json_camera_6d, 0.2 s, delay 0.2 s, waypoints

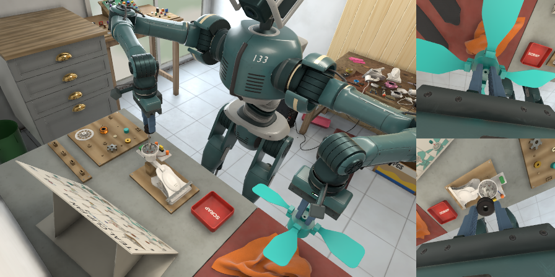R -191 -44 881, -6 74 67, -54 -58 60, 33. L 225 181 631, -8 74 67, -74 -49 46, 13. Base. Camera 1615, 7 -74 -67
{"right": {"position": [-0.191, -0.044, 0.881], "rotation": [-0.839, 0.323, -0.438, -0.541, -0.585, 0.605], "gripper": 0.033}, "left": {"position": [0.225, 0.181, 0.631], "rotation": [-0.669, 0.462, -0.583, -0.739, -0.493, 0.458], "gripper": 0.013}, "base": [0.000, 0.000, 0.000]}

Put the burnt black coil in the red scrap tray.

{"right": {"position": [-0.125, -0.006, 0.853], "rotation": [-0.842, 0.320, -0.434, -0.536, -0.588, 0.606], "gripper": 0.000}, "left": {"position": [0.225, 0.181, 0.630], "rotation": [-0.669, 0.464, -0.581, -0.740, -0.489, 0.462], "gripper": 0.000}, "base": [0.001, 0.001, 0.000]}
